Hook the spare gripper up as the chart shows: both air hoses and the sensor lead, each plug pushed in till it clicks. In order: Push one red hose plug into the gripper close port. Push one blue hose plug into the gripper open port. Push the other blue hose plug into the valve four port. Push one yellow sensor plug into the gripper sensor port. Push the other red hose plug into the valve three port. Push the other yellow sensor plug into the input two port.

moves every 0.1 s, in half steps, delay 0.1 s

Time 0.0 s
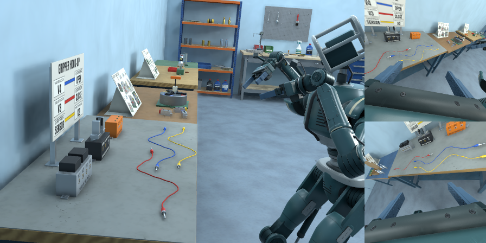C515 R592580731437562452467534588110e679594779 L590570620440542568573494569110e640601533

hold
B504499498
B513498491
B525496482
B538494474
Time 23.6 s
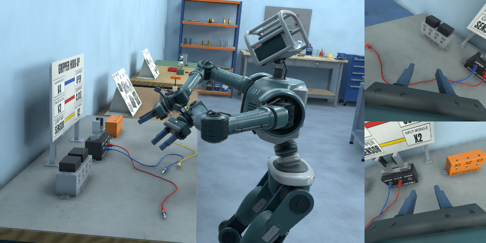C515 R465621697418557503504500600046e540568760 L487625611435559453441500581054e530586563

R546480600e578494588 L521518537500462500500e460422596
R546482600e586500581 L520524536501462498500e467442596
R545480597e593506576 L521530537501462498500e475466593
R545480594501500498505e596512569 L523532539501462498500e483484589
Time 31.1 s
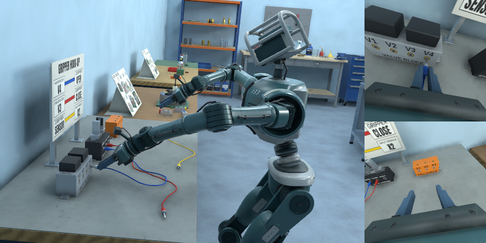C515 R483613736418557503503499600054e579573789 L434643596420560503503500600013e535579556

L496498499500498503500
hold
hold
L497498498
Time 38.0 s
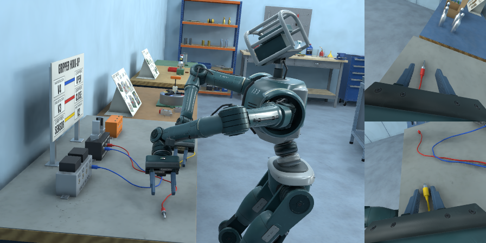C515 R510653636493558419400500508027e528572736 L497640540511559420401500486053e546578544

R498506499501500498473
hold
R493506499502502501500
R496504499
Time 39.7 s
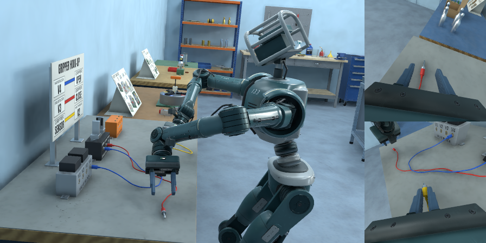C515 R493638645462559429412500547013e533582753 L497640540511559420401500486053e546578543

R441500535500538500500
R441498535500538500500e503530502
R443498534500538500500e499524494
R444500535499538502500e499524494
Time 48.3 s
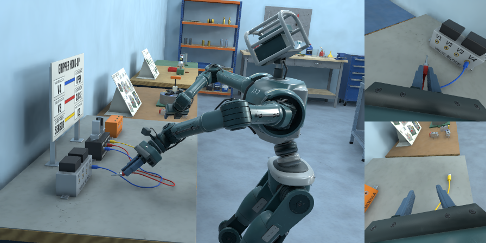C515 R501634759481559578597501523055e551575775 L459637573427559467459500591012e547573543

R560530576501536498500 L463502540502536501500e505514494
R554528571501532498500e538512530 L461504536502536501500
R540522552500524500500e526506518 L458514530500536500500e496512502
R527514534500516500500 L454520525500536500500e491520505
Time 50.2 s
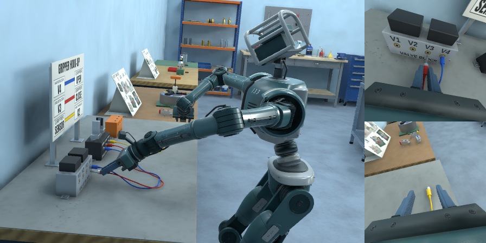C515 R514641776503559581600500496055e560578782 L438643584419559503504500600012e542580548

L484498500
L484500500
L483500502
L483500499
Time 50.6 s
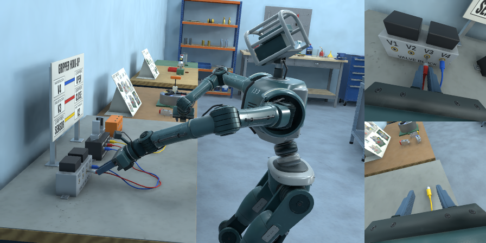C515 R514641776503559581600500496055e560578782 L435643584419559503503499600012e540580550

L490500500
hold
hold
L490500500
L480500499
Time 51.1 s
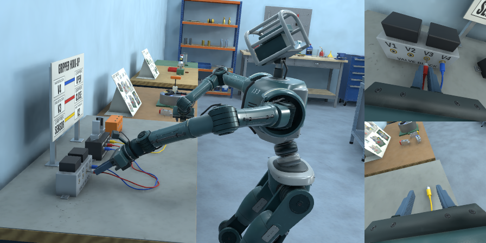C515 R515640776503559581600500496055e560578782 L434643584419559503504499600012e539580551

L474500500
L474500500
L469498501
L464498500499500504500
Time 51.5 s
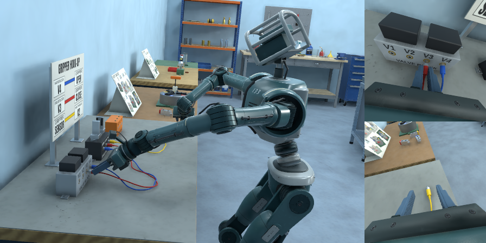C515 R515640776503559581600501496055e560578782 L431643584420560503504499600012e536580554

hold
L486498499
hold
hold
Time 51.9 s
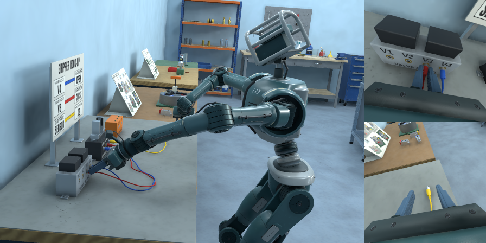C515 R515640776503559581600500496055e560578782 L429643584420559503504500600012e535580555

hold
L494498498
L501498498
hold
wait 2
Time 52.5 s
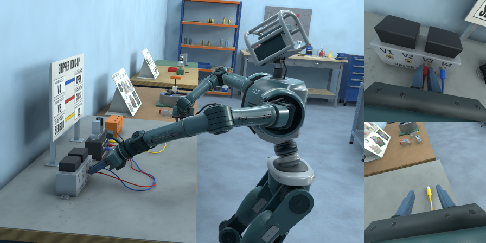C515 R514641776503559581600500496055e560578782 L429644584419559503504500600012e536581554

R502514507500500500490 L501498498500500500515
R506532512500500500475 L503496500500500500516
R508546519 L511486499
R507552521500500500485 L518476499500498500507
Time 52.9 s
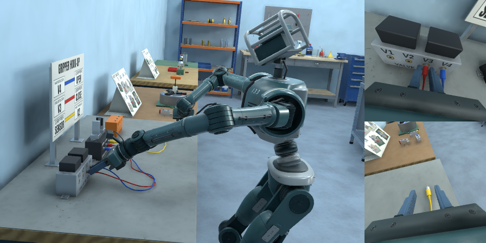C515 R515645778503559581600500496038e561580782 L429643584419559503504500600028e537580553

R506546515 L528464500
R503534510500500500473 L534454499
R502518504 L532460498
L522472497
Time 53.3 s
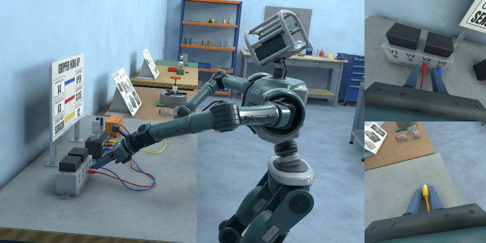C515 R516653781503559581600500496015e560583782 L436634584419558502503500600031e542576548

R500506503 L510488500e507488495
hold
L499500504500502500500
hold
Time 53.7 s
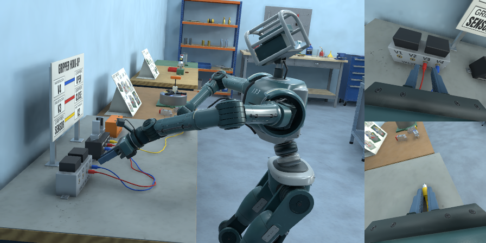C515 R516653781503559581600500496012e560583782 L438632584419559503503500600031e543574547

hold
R494490501498496499500
R487470497498490499500
R476444489500482500500 L500500500
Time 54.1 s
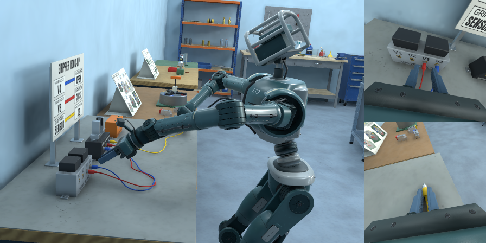C515 R515652781502559581600500498012e562582783 L438632584419559503504500600031e543574547

R467432481500476500500
R455442477500470500500
R447462473500468500500
R444482468502464501500e484482488
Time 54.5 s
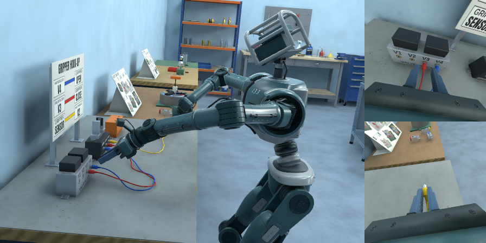C515 R507639777486559579599500517012e562578783 L438632584419559503504500600031e543574547

R443494465502464501500
R443498465500464500500
R441498466500464500500
R442500464500462500500
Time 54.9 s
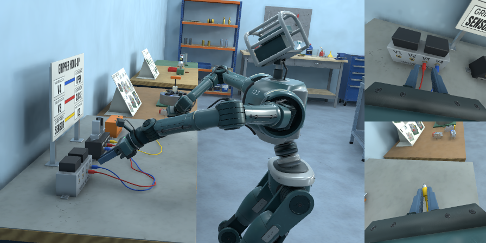C515 R495638769466559573591500542012e559575780 L438632584419559503504500600031e544574547

R443500465500462500500
R443500465499464502500
R443498462499464502500
R444498461500462500500e491492493
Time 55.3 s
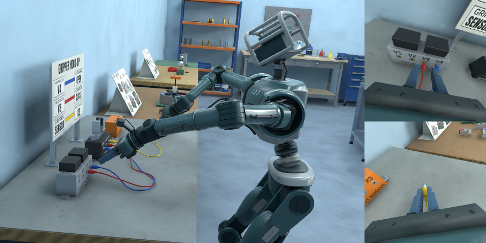C515 R483638762447559562576500565012e557575779 L438632584419559503504500600031e543574547

R445498464500462500500
R445498464500464500500
R446500462500464500500
R446498462500464500500
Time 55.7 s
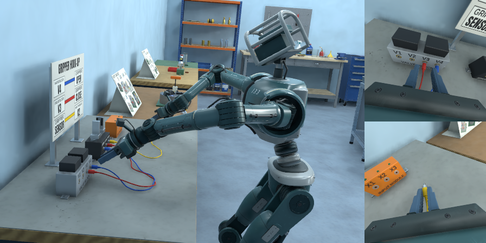C515 R471637753433559545556500583012e555574777 L438632584419559503504500600031e543574547

R446500462499464502500
R446502462499462502500e491498493
R446504465500462500500
R444512471500464500500e488516493
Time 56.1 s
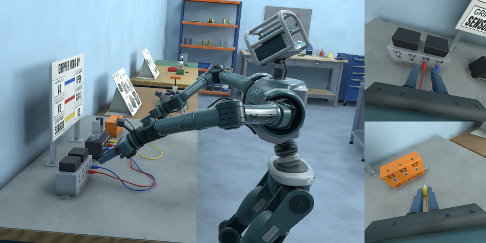C515 R459638745423558525531500595012e553574776 L438632584419559503504500600031e543574547

R443520478500466500500
R453524488500472500500
R465520493499480502500e492518494
R480516497500488500500e498520499
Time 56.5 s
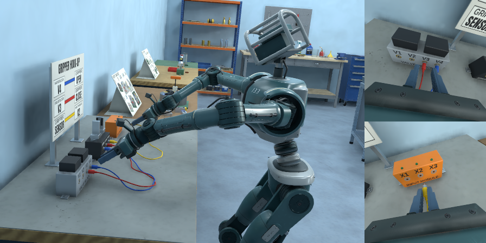C515 R448641741419558507509500600012e550578773 L438632584419559503504500600031e543574547

R490508500500494500500e502514501
R494504501e503506502
hold
hold
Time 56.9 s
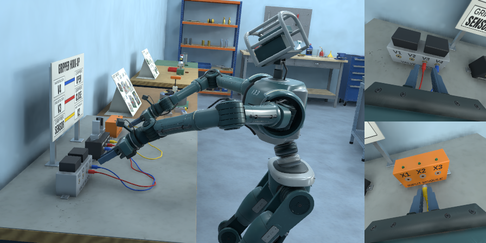C515 R446643741419558504505500600012e549581773 L438632584419559503503500600031e543574547

hold
hold
hold
hold
R488500498500498500500
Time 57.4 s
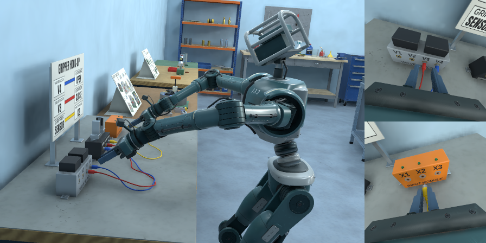C515 R446643741419558504505500600012e549581773 L438632584419559503504500600031e543574547

R476500499
R476500499
R480498499
R483498499
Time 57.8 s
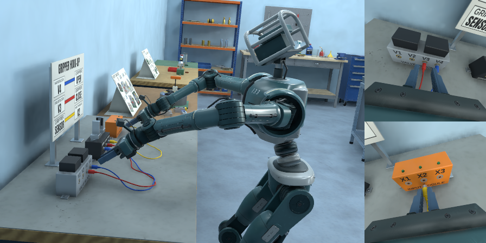C515 R441643740419558503504500600012e546581771 L438632584419559503504500600031e543574547

R483500502
R483500502
R483498502
R479498501
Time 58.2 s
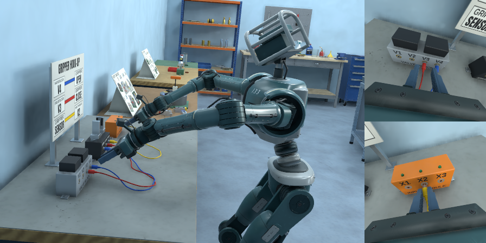C515 R438643741419559503504500600012e545581768 L438632584419558503504500600031e543574547

R476498501
R476498501
R484498500
hold
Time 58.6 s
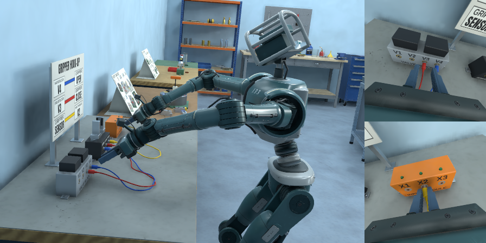C515 R437644741420560503504500600012e543581767 L438632584419558503504500600031e543574547

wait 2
R493498499
R500498500
R501498498
R501498498
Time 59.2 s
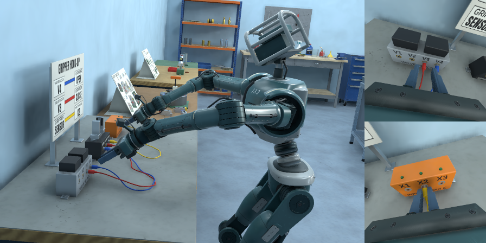C515 R437643741419559503504500600012e544581768 L438632584419559503504500600031e543574547

hold
hold
R501498498500500500515 L513492500500500500504
R504496498500500500516 L530484498500500500510
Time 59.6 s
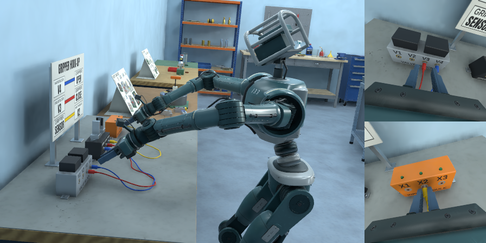C515 R437643741419559503504500600015e544581768 L439632584419559503504500600035e544574546

R511486499e508484506 L548472497
R522472502500500500508 L564466497500500500507e547488463
R536458500 L575458496e559486458
R547448499500500500507 L579456497500500500505e564488459
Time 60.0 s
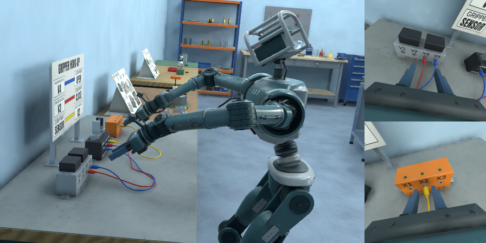C515 R441638740419558503504500600032e547577771 L452624583419558503504500600048e554572538

R561446497 L577460497
R572444496500500500507 L568464498
R579446497 L551472500
R583448495500500500507 L534482499
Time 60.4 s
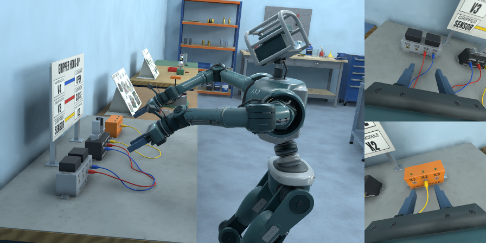C515 R457626740419558503504500600046e559572780 L466617583419558503504500600053e566572532

R581454495 L516492500
R574458497e559492529 L506498499500500500503
R555468498e545494520
R537478499e528500512
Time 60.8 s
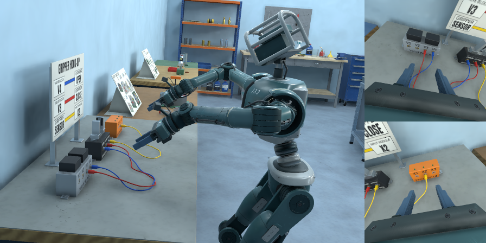C515 R472617739418558503504500600053e572571787 L468616583419558503504500600056e568572531

R517490501e513502506
R504498501498500499503e504498501
hold
hold
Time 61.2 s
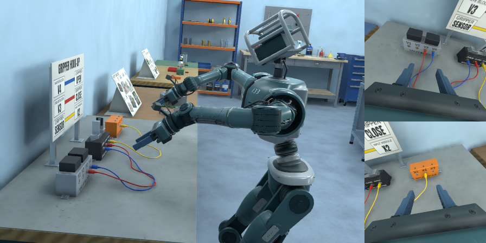C515 R474615739419558503504500600056e574571788 L468616583419559503504500600056e568572531

R500500500
hold
hold
hold
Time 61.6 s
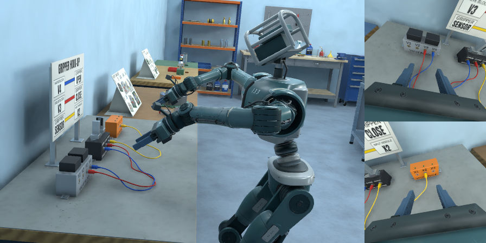C515 R474615739419558503504500600056e574571788 L468616583419558503504500600056e568572531

hold
hold
hold
hold
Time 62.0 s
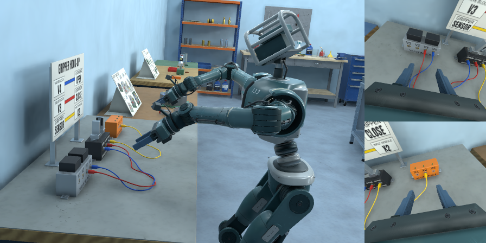C515 R474615739419558503504500600056e574571788 L468616583419558503504500600056e568572531

done
